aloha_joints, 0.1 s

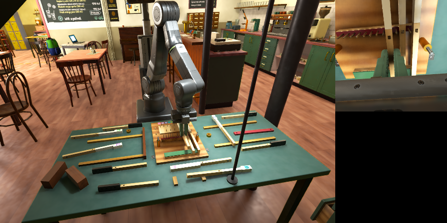R joints -23 31 102 -2 44 25, 474 102 823, 5 -1 -100, 0 100 -1, 9. Torso joints 355. Base. Camera 1131 -67 1323, -86 13 -49, 16 99 -3
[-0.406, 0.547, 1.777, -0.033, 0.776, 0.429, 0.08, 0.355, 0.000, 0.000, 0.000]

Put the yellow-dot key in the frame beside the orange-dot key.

[-0.407, 0.564, 1.784, -0.034, 0.753, 0.430, 0.00, 0.355, 0.000, 0.000, 0.000]
